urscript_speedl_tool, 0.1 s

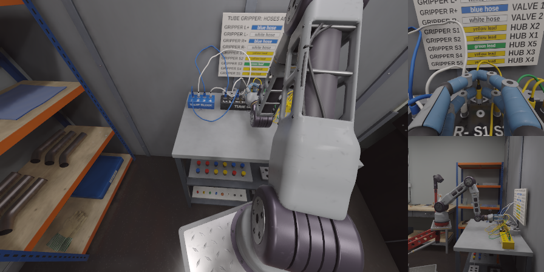R 265 374 705, 7 -5 100, 100 2 -7, 0, tips 18 -1 146, 18 8 145, -18 17 144, -18 -6 144. Camera 500, 0 74 68, 100 0 0

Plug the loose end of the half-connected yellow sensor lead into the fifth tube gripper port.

speedl(in_tool([-0.009, -0.001, 0.001, 0.03, 0.04, 0.00]), a=5)
rq_move(255)
set_thumb([0.000, 0.000, 0.000])
set_index([0.000, 0.000, 0.000])
set_middle([0.000, 0.000, 0.000])
set_ring([0.000, 0.000, 0.000])
